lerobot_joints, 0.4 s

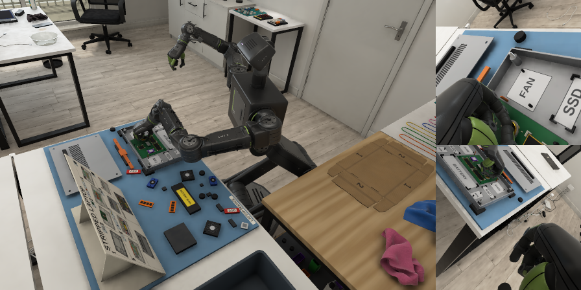R joints 91 106 -64 103 120 -87 -37, 303 -479 206, 0 0 -100, 77 64 0, 17, tips 17 24 107, 17 70 108, 7 43 74, -10 40 66, -21 39 59. L joints 80 3 -86 82 45 -78 70, 532 -105 20, 0 -1 -100, -98 19 0, 0, tips 17 -40 105, 20 -51 106, 7 -44 66, -10 -40 59, -21 -40 54. Torso joints 256. Base. Camera 520 1072 954, -23 -74 -64, -97 25 7
{"right_j1.pos": 91.1, "right_j2.pos": 105.6, "right_j3.pos": -64.4, "right_j4.pos": 102.9, "right_j5.pos": 119.7, "right_j6.pos": -86.8, "right_j7.pos": -36.5, "right_grip.pos": 18, "right_thumb_x.pos": 17.0, "right_thumb_y.pos": 24.4, "right_thumb_z.pos": 106.6, "right_index_x.pos": 16.9, "right_index_y.pos": 69.5, "right_index_z.pos": 107.7, "right_middle_x.pos": 6.5, "right_middle_y.pos": 43.4, "right_middle_z.pos": 74.4, "right_ring_x.pos": -9.6, "right_ring_y.pos": 40.0, "right_ring_z.pos": 65.5, "right_little_x.pos": -21.4, "right_little_y.pos": 39.2, "right_little_z.pos": 59.3, "left_j1.pos": 79.5, "left_j2.pos": 3.0, "left_j3.pos": -85.7, "left_j4.pos": 81.7, "left_j5.pos": 44.7, "left_j6.pos": -77.8, "left_j7.pos": 70.3, "left_grip.pos": 0, "left_thumb_x.pos": 17.3, "left_thumb_y.pos": -40.4, "left_thumb_z.pos": 104.6, "left_index_x.pos": 19.5, "left_index_y.pos": -51.0, "left_index_z.pos": 105.7, "left_middle_x.pos": 6.7, "left_middle_y.pos": -43.7, "left_middle_z.pos": 66.0, "left_ring_x.pos": -9.7, "left_ring_y.pos": -39.7, "left_ring_z.pos": 58.6, "left_little_x.pos": -21.3, "left_little_y.pos": -39.9, "left_little_z.pos": 53.5, "t1.pos": 255.9, "forward.pos": 0.0, "left.pos": 0.0, "turn_left.pos": 0.0}

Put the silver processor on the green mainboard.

{"right_j1.pos": 91.2, "right_j2.pos": 105.5, "right_j3.pos": -64.1, "right_j4.pos": 103.1, "right_j5.pos": 119.6, "right_j6.pos": -87.1, "right_j7.pos": -36.1, "right_grip.pos": 18, "right_thumb_x.pos": 16.6, "right_thumb_y.pos": 24.2, "right_thumb_z.pos": 107.2, "right_index_x.pos": 17.7, "right_index_y.pos": 68.9, "right_index_z.pos": 107.8, "right_middle_x.pos": 6.5, "right_middle_y.pos": 43.3, "right_middle_z.pos": 73.6, "right_ring_x.pos": -9.7, "right_ring_y.pos": 40.0, "right_ring_z.pos": 64.9, "right_little_x.pos": -20.8, "right_little_y.pos": 39.3, "right_little_z.pos": 58.6, "left_j1.pos": 84.2, "left_j2.pos": 11.1, "left_j3.pos": -81.5, "left_j4.pos": 93.3, "left_j5.pos": 51.7, "left_j6.pos": -81.0, "left_j7.pos": 64.8, "left_grip.pos": 20, "left_thumb_x.pos": 16.7, "left_thumb_y.pos": -23.4, "left_thumb_z.pos": 106.5, "left_index_x.pos": 16.5, "left_index_y.pos": -70.3, "left_index_z.pos": 107.6, "left_middle_x.pos": 6.2, "left_middle_y.pos": -43.7, "left_middle_z.pos": 72.6, "left_ring_x.pos": -9.9, "left_ring_y.pos": -40.5, "left_ring_z.pos": 65.9, "left_little_x.pos": -21.2, "left_little_y.pos": -38.9, "left_little_z.pos": 58.1, "t1.pos": 255.3, "forward.pos": 0.1, "left.pos": 0.0, "turn_left.pos": 0.0}
